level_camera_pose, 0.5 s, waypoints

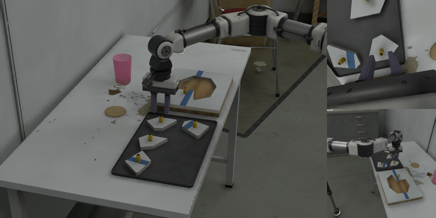R -12 885 1595, -1 100 0, -96 -1 29, 32. Base. Camera 1701, 0 48 87, 100 0 0
R497721649499600500404499529032 B500500500

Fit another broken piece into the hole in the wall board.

R497729649
